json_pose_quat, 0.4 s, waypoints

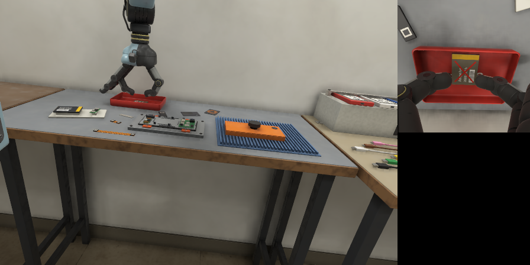R 739 -252 41, 1 1 -100, 26 97 1, 35, tips 0 -31 158, 30 120 161, 0 28 160, -30 120 161. Camera -128 -285 254, 90 -21 -37, -19 -98 10
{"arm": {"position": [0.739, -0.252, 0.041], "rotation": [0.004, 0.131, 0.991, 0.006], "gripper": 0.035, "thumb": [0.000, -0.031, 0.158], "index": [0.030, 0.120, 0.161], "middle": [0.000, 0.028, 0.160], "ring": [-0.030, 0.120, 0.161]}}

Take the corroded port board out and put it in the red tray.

{"arm": {"position": [0.632, -0.268, 0.065], "rotation": [0.001, 0.128, 0.992, 0.016], "gripper": 0.018, "thumb": [0.000, -0.022, 0.158], "index": [0.030, 0.125, 0.157], "middle": [0.000, 0.018, 0.161], "ring": [-0.030, 0.124, 0.157]}}
